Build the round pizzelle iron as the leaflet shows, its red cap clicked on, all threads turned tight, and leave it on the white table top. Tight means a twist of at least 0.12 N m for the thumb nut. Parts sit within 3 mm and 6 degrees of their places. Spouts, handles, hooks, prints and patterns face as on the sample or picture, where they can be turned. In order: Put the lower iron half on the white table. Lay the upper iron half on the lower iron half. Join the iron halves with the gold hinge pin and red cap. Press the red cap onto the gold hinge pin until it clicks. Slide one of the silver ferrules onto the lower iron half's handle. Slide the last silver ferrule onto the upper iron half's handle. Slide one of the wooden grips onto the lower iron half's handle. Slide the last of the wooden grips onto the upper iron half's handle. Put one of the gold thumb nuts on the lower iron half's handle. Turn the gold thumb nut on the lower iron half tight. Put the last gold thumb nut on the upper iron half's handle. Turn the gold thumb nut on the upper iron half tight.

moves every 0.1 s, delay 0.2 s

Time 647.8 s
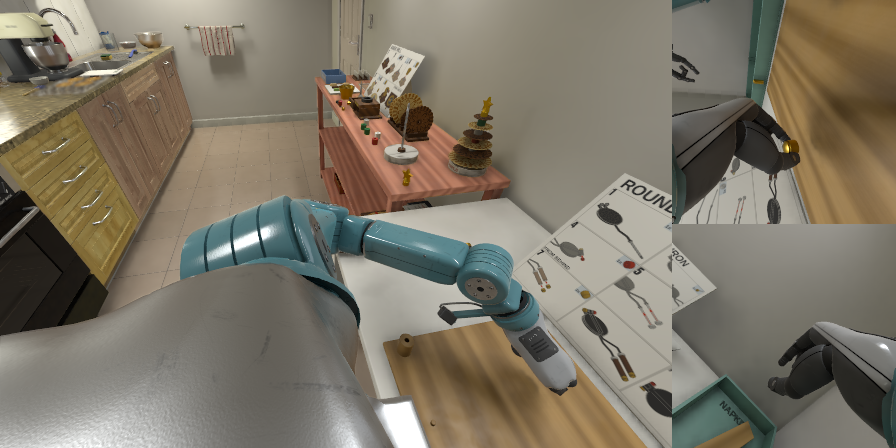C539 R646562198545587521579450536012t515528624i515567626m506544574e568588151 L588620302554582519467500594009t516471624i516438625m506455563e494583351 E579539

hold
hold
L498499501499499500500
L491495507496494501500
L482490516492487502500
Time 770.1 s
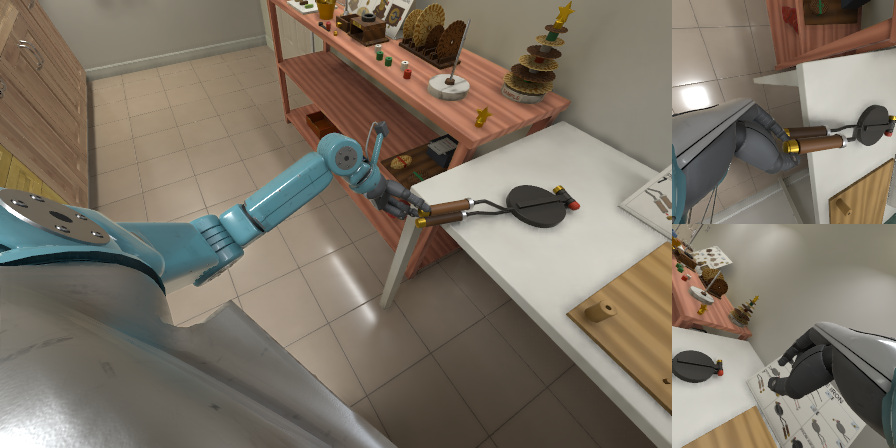C552 R631557303521587545536450579012t515528624i515567626m506544574e603583217 L545614348591523466509408462010t515471625i515436626m507457574e447598313 E538552

L502496495554501511500t501489497i502511497m500500497
L501497495554500511500t500487496i502512496
L501497495553500511500t500487496m500500497e497511482
L501498495552500511500i502512496m500500497e498511482
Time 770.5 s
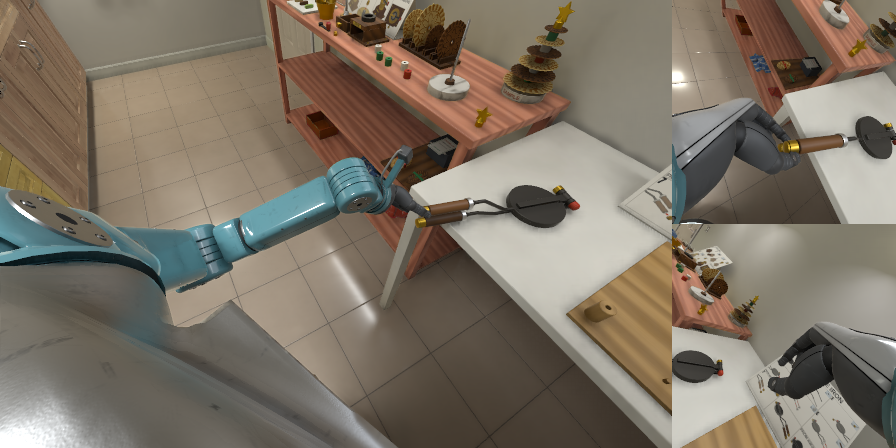C552 R631557303521587545536450579012t515528624i515567626m506544574e603583217 L545613348585553492520456412008t516471624i516438625m507457572e443599310 E538552

L501499495552500510500m500500497e499510481
L501501495552500510500m500500497e499508484
L501501495553500511500e502505490
L501502496554500512500m500500497e505502498
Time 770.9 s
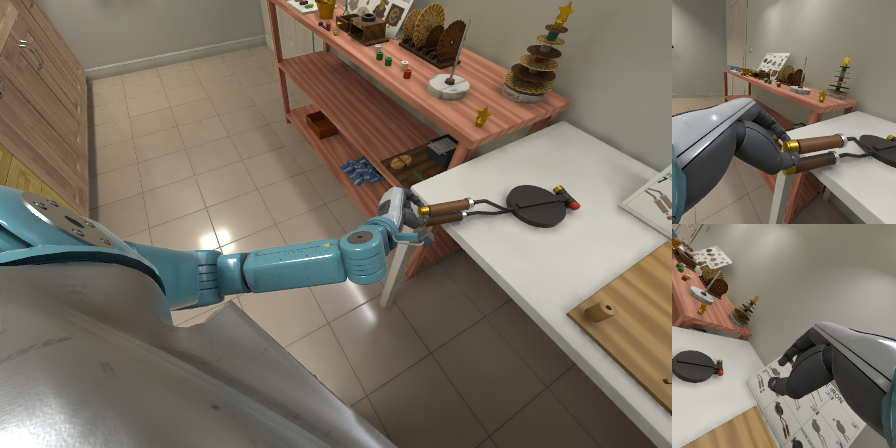C552 R631557303521587545536450579012t515528624i515567626m506544574e603583217 L545613347574553541520541411008t516470624i516438625m507457568e442604301 E538552

L501504496555501512500e510498507
L501503497543502509500m500500497
L500501498522501504500
hold
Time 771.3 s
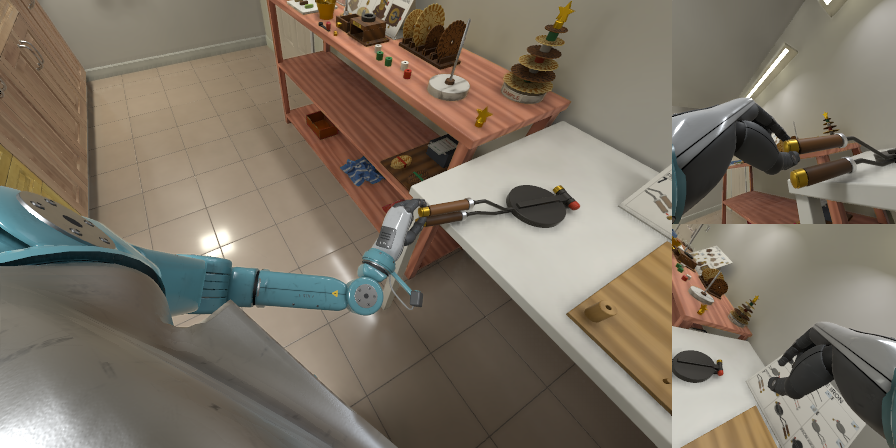C552 R631557303521587545536450579012t515528624i515567626m506544574e603583217 L546613346569523569507592462007t516470624i516438625m507457565e445604302 E538552

L500499500500500500500m500499499
hold
hold
Lt501490498i501509498
